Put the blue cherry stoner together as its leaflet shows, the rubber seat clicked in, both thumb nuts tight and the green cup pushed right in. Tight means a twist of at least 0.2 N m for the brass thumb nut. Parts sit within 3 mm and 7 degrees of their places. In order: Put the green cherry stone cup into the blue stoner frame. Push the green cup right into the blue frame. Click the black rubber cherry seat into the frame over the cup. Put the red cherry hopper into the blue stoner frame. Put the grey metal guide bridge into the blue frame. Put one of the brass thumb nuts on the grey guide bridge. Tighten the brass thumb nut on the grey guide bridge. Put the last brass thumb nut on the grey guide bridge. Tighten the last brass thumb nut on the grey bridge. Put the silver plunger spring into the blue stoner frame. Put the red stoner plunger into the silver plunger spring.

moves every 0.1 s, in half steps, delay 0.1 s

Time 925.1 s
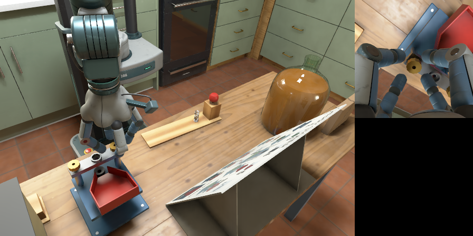C542 R469608349500600500426500432042t500469657i530500657m500530657r469500657e450519411

R502504498500384500500
R502502498500384500500
R500502496502382500500
R500502498502382500500
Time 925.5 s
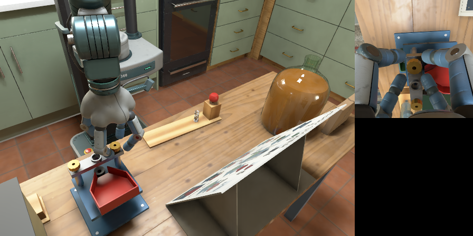C542 R469608349500600500502500400042t500469657i530500657m500530657r469500657e448519410

R502504498500384500500
R502504496500384500500
R500502496500382500500
R500502496500382500500
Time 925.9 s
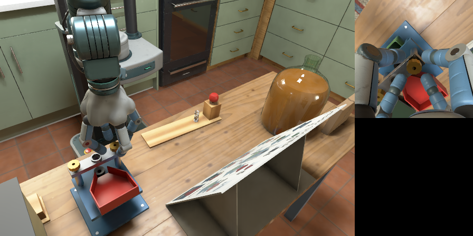C542 R469608349500600500583500445042t500469657i530500657m500530657r469500657e446520410

R500502498500384500500
R502504498500384500500
R502504498500384500500
R502504496500384500500e475498511
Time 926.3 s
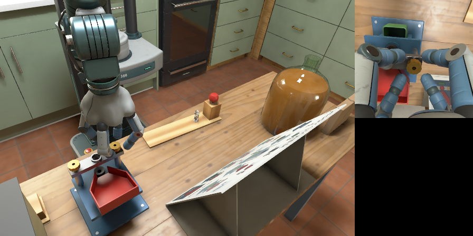C542 R469608349500600500599500516042t500469657i530500657m500530657r469500657e444521410

R502504496500382500500
R500508498500382500500t500506500i495500500m500494500r506500500
R502510498500382500500t500512500i488500500m500488500r512500500
R502508498500384500500t500512500m500488500r512500500
